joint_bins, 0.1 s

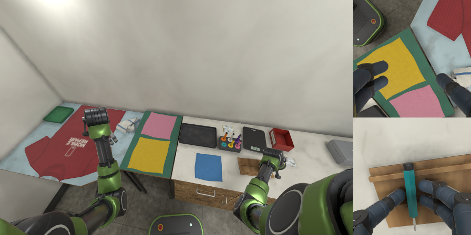R joints 47 10 79 -34 -66 -114, 382 -613 877, 6 -1 -100, 23 97 0, 19, tips 0 -18 145, 12 17 147, -12 17 147. L joints 9 15 121 -20 -100 -158, 528 332 1150, -1 0 -100, 75 66 0, 66, tips 0 42 145, 12 -41 146, -12 -41 146. Torso joints 768. Base. Camera 112 -6 1771, 65 -4 -76, -7 -100 0

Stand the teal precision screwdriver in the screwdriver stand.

128 128 128 128 128 128 38 128 128 128 128 128 128 128 128 128 128 128 128 128 128 128 133 128 128 128 128 128 128 128 128 128 128 128 128 128
